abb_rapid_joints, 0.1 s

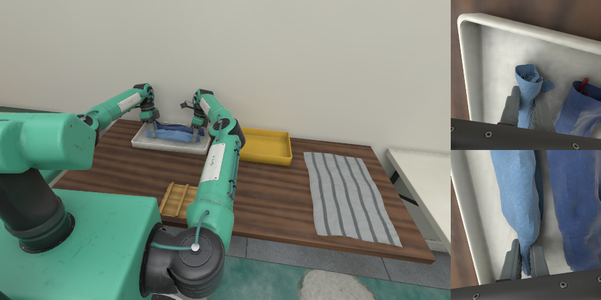R joints 96 7 -114 33 -50 91 -64, 768 -109 28, -25 21 -95, 96 -5 -26, 11. L joints 92 -3 -112 13 -53 99 -76, 782 94 29, -26 -20 -94, 97 -5 -26, 16. Torso joints 471. Base. Camera -149 -307 698, 78 4 -62, 8 -100 4
T_ROB_R: MoveAbsJ [96.3,6.9,-114.4,32.7,-49.8,91.3,-63.6], vmax, fine, tool0;
T_ROB_R: g_MoveTo 11.5;
T_ROB_L: MoveAbsJ [92.3,-2.8,-112.2,12.9,-52.7,98.9,-75.8], vmax, fine, tool0;
T_ROB_L: g_MoveTo 16.0;
Set_torso [471.4];
Set_base [0.0,0.0,0.0];

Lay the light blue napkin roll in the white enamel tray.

T_ROB_R: MoveAbsJ [96.8,7.9,-114.4,34.9,-50.4,88.9,-63.3], vmax, fine, tool0;
T_ROB_R: g_MoveTo 10.8;
T_ROB_L: MoveAbsJ [93.4,-0.5,-112.2,18.6,-53.0,95.3,-73.7], vmax, fine, tool0;
T_ROB_L: g_MoveTo 14.8;
Set_base [0.1,0.2,0.0];
